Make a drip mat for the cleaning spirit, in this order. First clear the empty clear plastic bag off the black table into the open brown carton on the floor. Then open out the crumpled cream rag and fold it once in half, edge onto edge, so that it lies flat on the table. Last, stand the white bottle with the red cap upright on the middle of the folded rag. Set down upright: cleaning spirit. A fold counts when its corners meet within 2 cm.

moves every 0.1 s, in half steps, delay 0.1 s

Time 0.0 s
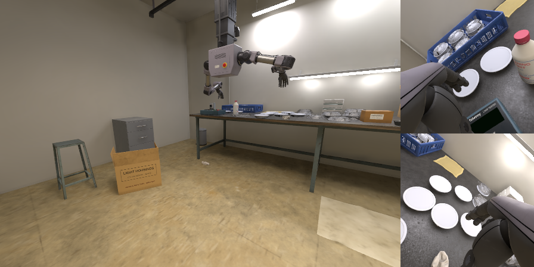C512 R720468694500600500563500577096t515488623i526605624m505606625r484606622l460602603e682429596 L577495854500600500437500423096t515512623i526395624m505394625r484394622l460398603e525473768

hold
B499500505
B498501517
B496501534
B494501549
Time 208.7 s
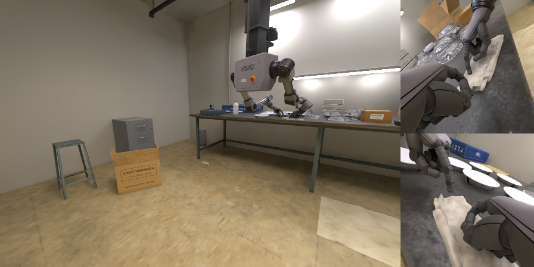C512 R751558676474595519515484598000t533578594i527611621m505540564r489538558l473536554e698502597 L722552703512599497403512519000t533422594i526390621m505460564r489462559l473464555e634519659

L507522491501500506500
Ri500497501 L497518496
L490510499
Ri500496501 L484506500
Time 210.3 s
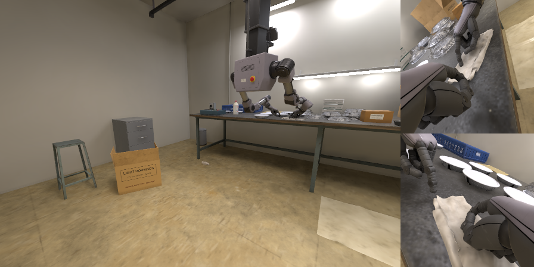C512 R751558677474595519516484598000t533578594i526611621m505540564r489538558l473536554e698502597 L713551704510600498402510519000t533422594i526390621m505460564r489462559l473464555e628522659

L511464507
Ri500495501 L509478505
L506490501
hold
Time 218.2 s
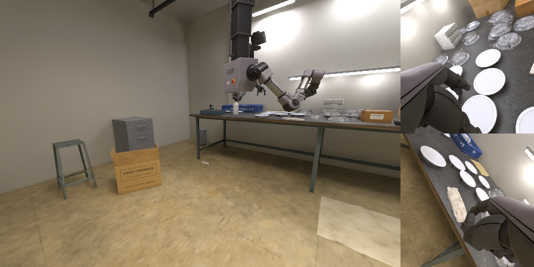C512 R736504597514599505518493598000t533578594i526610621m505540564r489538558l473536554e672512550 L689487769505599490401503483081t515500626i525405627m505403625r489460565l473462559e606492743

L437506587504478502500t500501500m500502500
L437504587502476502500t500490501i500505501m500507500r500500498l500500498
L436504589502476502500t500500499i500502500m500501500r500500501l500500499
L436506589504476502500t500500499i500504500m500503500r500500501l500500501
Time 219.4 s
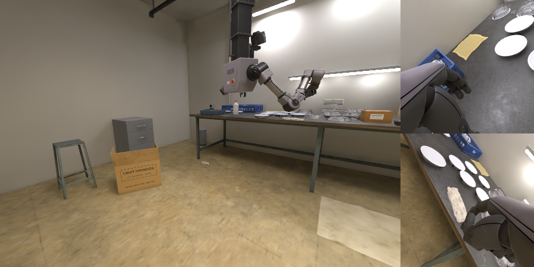C512 R736504597514599504518493598000t533578594i526610621m505540564r489538558l473536554e672512550 L647490827502600497423500436066t515494625i524413626m505413625r489460566l473462560e578472757

L446506580504480502500t500495500i500503500m500504500r500500499
L453504567503482504500t501487499i499507500m500508499r500500497l500500498
L468504546503488504500t500500499i500499500m500499500r500500499l500500501
L480502530504492502500t500504500i500497500r500500501l500500501
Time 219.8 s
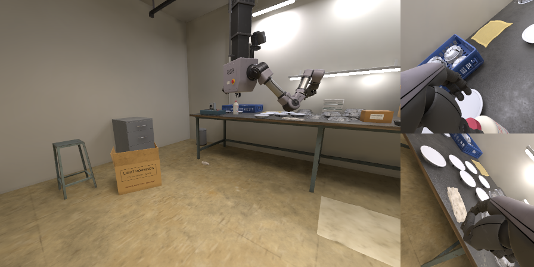C512 R736504597514599504518493598000t533578594i526610621m505540564r489538558l473536554e672512550 L636491843501600499433500426052t516485624i524419626m505420625r489460565l473462559e587469757

L492502513l500500501
L498500504
hold
hold
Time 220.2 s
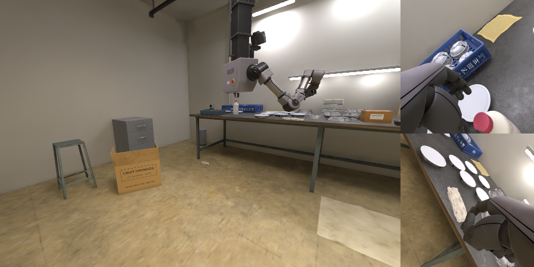C512 R736504597514599504518493598000t533578594i526610621m505540564r489538558l473536554e672512551 L634491846500600500434500425062t515492625i524414626m505414625r489460566l473462560e588469757

hold
hold
L502498502
hold
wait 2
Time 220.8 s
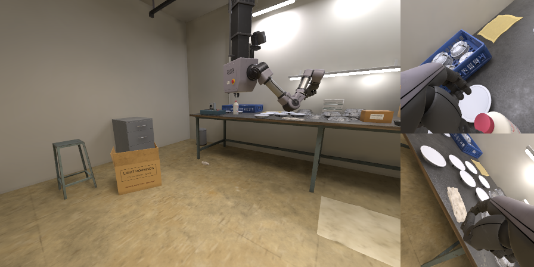C512 R736504597514599504518493598000t533578594i526610621m505540564r489538558l473536554e672512551 L634491846500600500434500425063t515492625i524414626m505414625r489460566l473462560e589468757

hold
L498510500
L496522500
L494534501
L492542501
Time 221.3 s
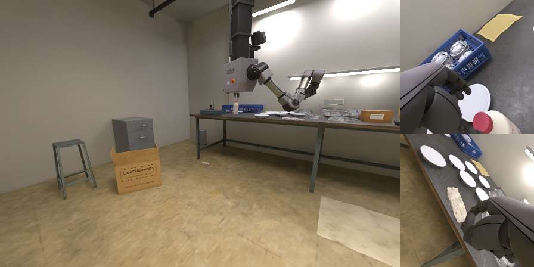C512 R736504597514599504518493598000t533578594i526610621m505540564r489538558l473536554e672512551 L634493846500600500434500425063t515492625i524414626m505414625r489460566l473462560e588469757

L494546501
L496546501
L498538502
L500530500
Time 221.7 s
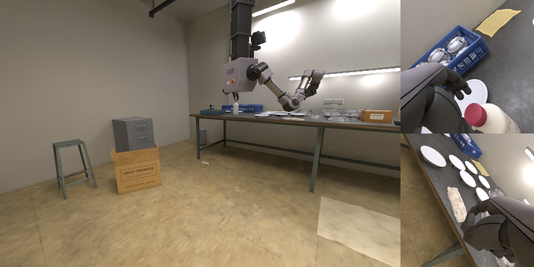C512 R736504597514599504518493598000t533578594i526610621m505540564r489538558l473536554e672512551 L633504846500600500434500425063t515492625i524414626m505414625r489460566l473462560e584473756

L500518500
L500512500
hold
hold
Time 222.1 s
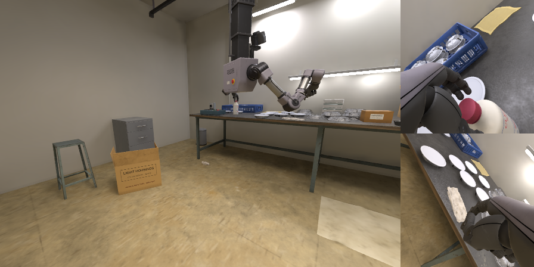C512 R736504597514599504518493598000t533578594i526610621m505540564r489538558l473536554e672512551 L633507846500600500434500425063t515492625i524414626m505414625r489460566l473462560e583474756

hold
Lt500496500i500503500m500504500
Lt500495500i500504500m500505500
Li500504500m500505500
Lt500496500i500505500m500505500
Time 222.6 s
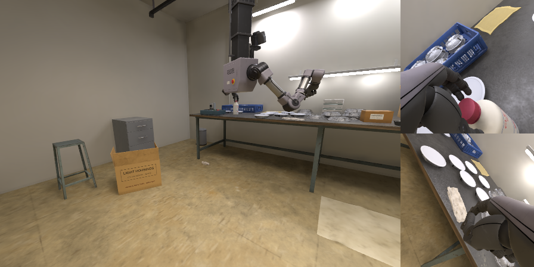C512 R736504597514599504518493598000t533578594i526610621m505540564r489538558l473536554e672512551 L633507846500600500434500425055t515488625i524418626m505418626r489460566l473462560e583474756

Lt500496500i500505500m500505500
Lt500496500i500505500m500505500
Lt500496500i499505500m500505500
Lt500496500i499505500m500505500
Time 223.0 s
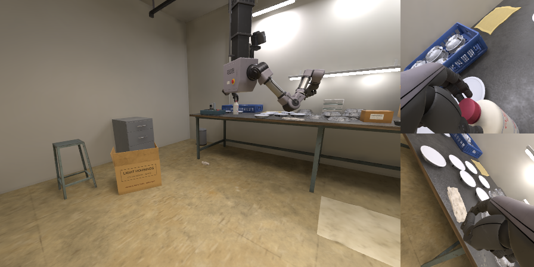C512 R736504597514599504518493598000t533578594i526610621m505540564r489538558l473536554e672512551 L633507846500600500434500425045t515484625i523424626m505425626r489460566l473462560e583474756

Lt500496500i499506500m500505500
Lt500495500i499506500m500505500
Lt500495500i499506500m500506500
Lt500495500i499506500m500506500
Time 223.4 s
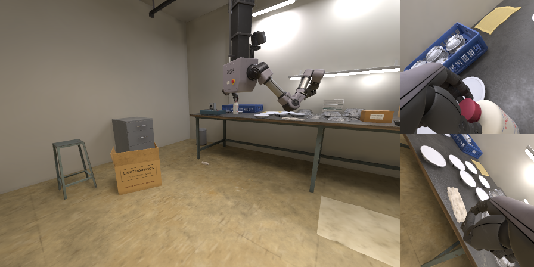C512 R736504597514599504518493598000t533578594i526610621m505540564r489538558l473536554e672512551 L633507846500600500434500425033t515478625i522431626m505431626r489460566l473462560e583474756

Lt500499500i500502500m500501500
Lt501484496i499507498m500507497r500500499l500500499
Lt502469490i499514495m500513494r500500497l500500497
Lt504460483i498519492m500519491
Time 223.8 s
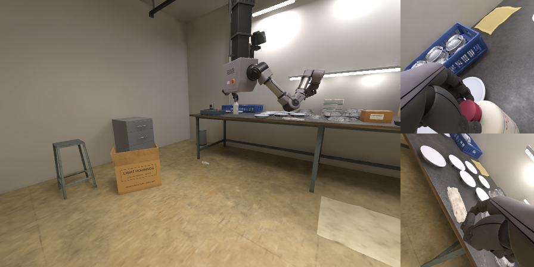C512 R736504597514599504518493598000t533578594i526610621m505540564r489538558l473536554e672512551 L633507846500600500434500425029t515477625i522433626m505433626r489460565l473462559e583474756

Lt504462484r500500497l500500497
Lt505461484i498520493m500520491r500500497
Lt505462484r500500497l500500498
Lr500500497l500500498
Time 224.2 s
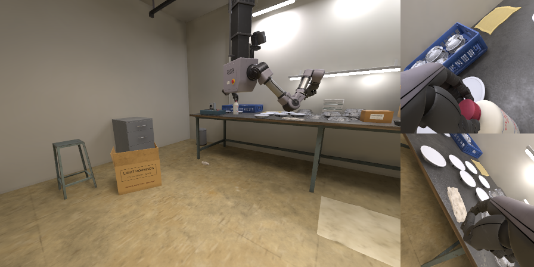C512 R736504597514599504518493598000t533578594i526610621m505540564r489538558l473536554e672512551 L633507846500600500434500425027t515475624i522434625m505433625r489460561l473462556e583474756

hold
L500498500r500499497l500499498
L500494500
L500484500
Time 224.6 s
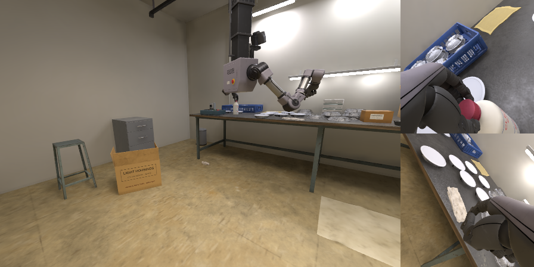C512 R736504597514599504518493598000t533578594i526610621m505540564r489538558l473536554e672512551 L633507846500600500434500425027t515475624i522434625m505433625r488459558l473462553e583474756

L500470502r500499499l500499498
L500456502
L500444502
L500438500
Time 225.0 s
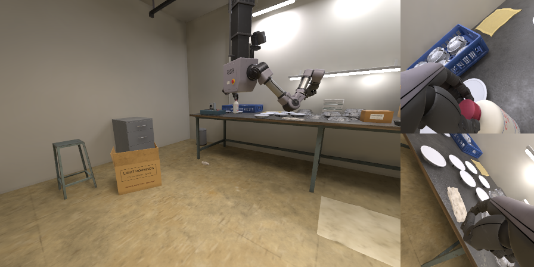C512 R736504597514599504518493598000t533578594i526610621m505540564r489538558l473536554e672512551 L633500846500600500434500425027t515475624i522434625m505433625r488458556l472461551e585471757

L500442500
L500452500
L500466500
L500480500
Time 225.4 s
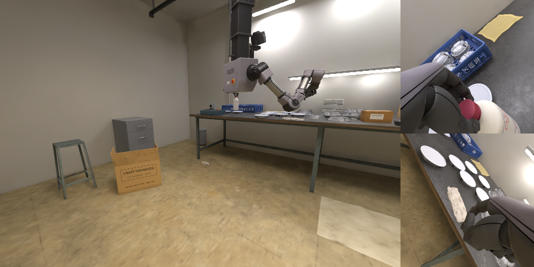C512 R736504597514599504518493598000t533578594i526610621m505540564r489538558l473536554e672512551 L633490846500600500434500425027t515475624i522434625m505433625r488458556l472461551e588468757

hold
hold
hold
L509498495
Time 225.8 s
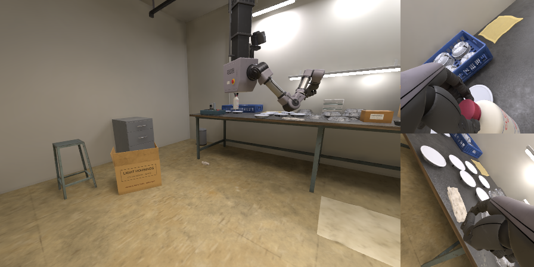C512 R736504597514599504518493598000t533578594i526610621m505540564r489538558l473536554e672512551 L633488846500600500434500425027t515475624i522434625m505433625r488458556l472461551e589467757

L518498488500504500500
L527498477500508500500
L538498467500512500500
L552498456498514500500
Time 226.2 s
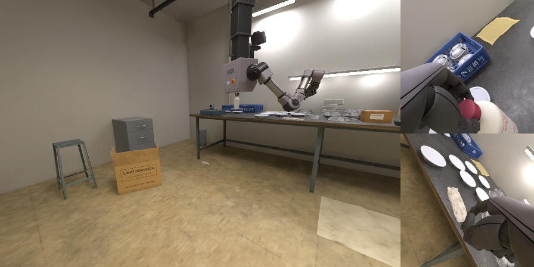C512 R736504597514599504518493598000t533578594i526610621m505540564r489538558l473536554e672512551 L637488843500600500431500427027t515475624i522434625m505433625r488458556l472461551e588469757

L563498447498518500500
L574498439500520500500
L581498434500522500500
L586498428498524500500
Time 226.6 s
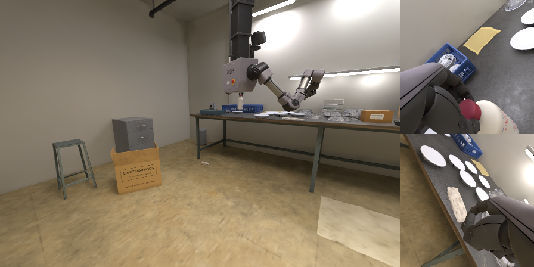C512 R736504597514599504518493598000t533578594i526610621m505540564r489538558l473536554e672512551 L651487831500600501422500437027t515475624i522434625m505433625r488458556l472461551e592474755

L584496428498524500500t506461484r500499499l500499500
L582496428500524500500
L580498425500524500500
L580498423498526500500
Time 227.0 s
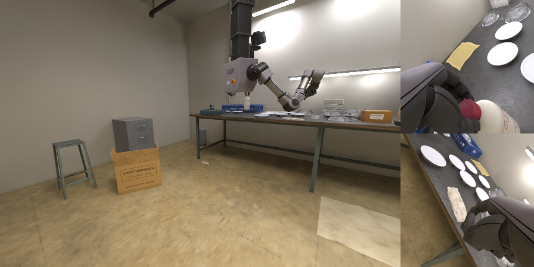C512 R736504597514599504518493598000t533578594i526610621m505540564r489538558l473536554e672512551 L669487815499600500412500452027t515475624i522434625m505433625r488457556l472460551e603479751

L580498421498526498500
L578498421500526498500
L574498421500524500500
L573498420500524500500
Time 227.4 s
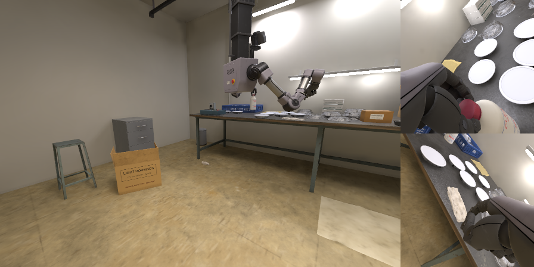C512 R736504597514599504518493598000t533578594i526610621m505540564r489538558l473536554e672512551 L686487798500600500405500470027t516475624i522434625m505433625r488457555l472460551e616483744

L573498418498524500500
L569498416498524500500
L567498414500526500500
L568498412500526500500
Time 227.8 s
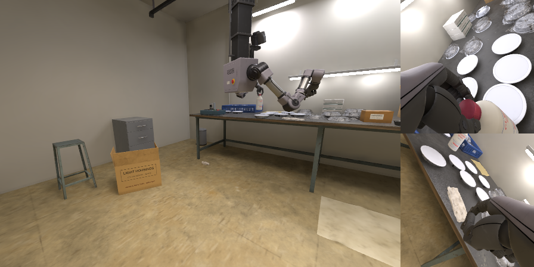C512 R736504597514599504518493598000t533578594i526610621m505540564r489538558l473536554e672512551 L699487782500600500401500485027t516475624i522434625m505433625r488457555l472460551e626485737

L566498410500524500500
L562498409500524500500
L558498409500524500500
L558500407498524500500
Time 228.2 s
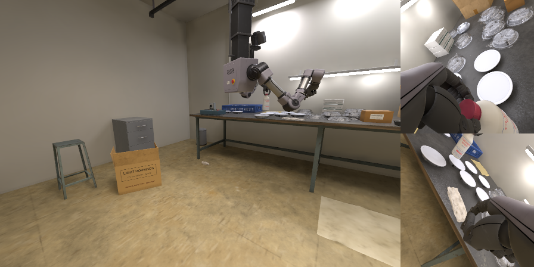C512 R736504597514599504518493598000t533578594i526610621m505540564r489538558l473536554e672512551 L715487760500600500400500506027t516475624i522434625m505433625r488457555l472460551e641485722

L556498406498524500500
L552498406500526500500
L551498402500526500500
L551498402500524500500
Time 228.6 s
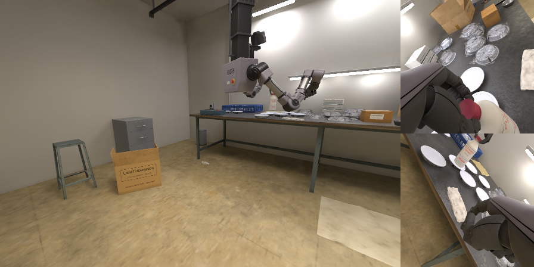C512 R736504597514599504518493598000t533578594i526610621m505540564r489538558l473536554e672512551 L725487743500600500402500522027t516475624i522434625m505433625r488457555l472460551e648484713

L548502403500524500500
L546502403500524498500
L542504407500522498500
L542506405500522500500
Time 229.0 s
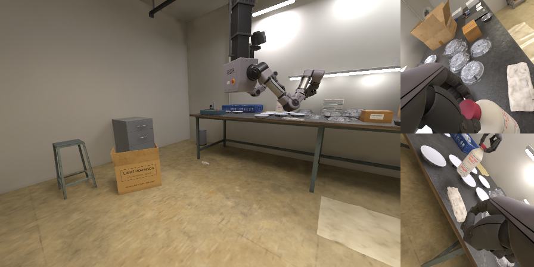C512 R736504597514599504518493598000t533578594i526610621m505540564r489538558l473536554e672512551 L736488719500600500409500541027t516475624i522434625m505433625r488457555l472460551e657481697

L540508406500522500500
L538510406500522500500
L535514412498522500500
L530516421498520500500
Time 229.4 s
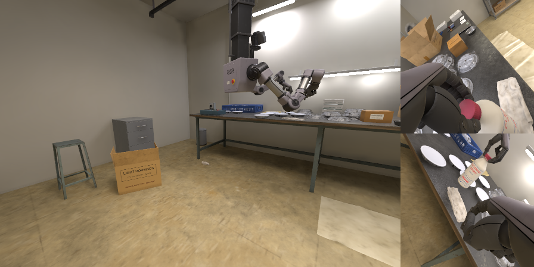C512 R736504597514599504518493598000t533578594i526610621m505540564r489538558l473536554e672512551 L745490699500600500417500555027t516475624i522434625m505433625r488457555l472460551e661476686

L527518429500516498500
L524520438500514498500
L520520450500512500500
L514518468
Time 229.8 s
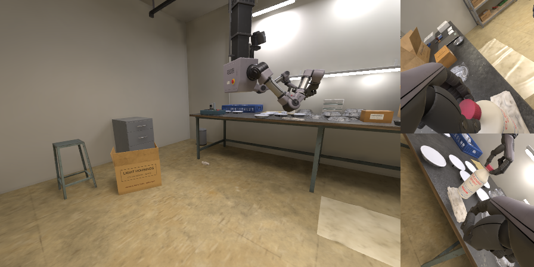C512 R736504597514599504518493598000t533578594i526610621m505540564r489538558l473536554e672512551 L750495684500600500424500565027t516475624i522434625m505433625r488457555l472460551e663473679

L509516479500504500500
L505514489
L503508492
hold
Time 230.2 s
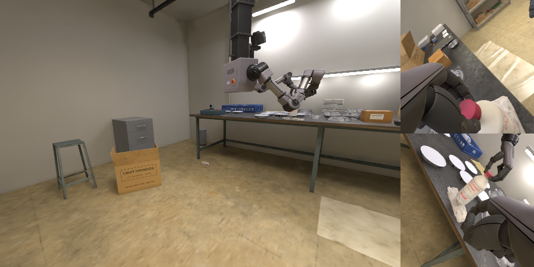C512 R736504597514599504518493598000t533578594i526610621m505540564r489538558l473536554e672512551 L752498680500600500426500567027t516475624i522434625m505433625r488457555l472460551e663473677

hold
L500500500
hold
hold
